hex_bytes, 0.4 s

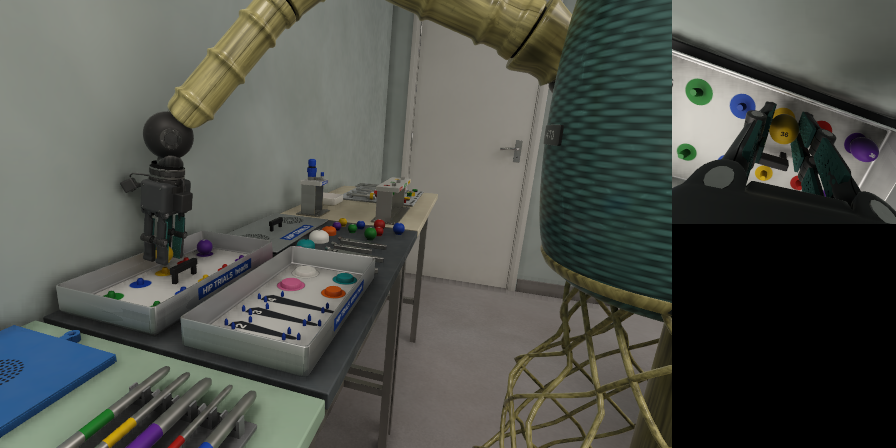R -339 262 744, -13 99 4, 28 0 96, 32. Base. Camera 320, 1 25 97, 100 -4 0

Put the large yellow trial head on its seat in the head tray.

7D68028F6800800800B97800800800
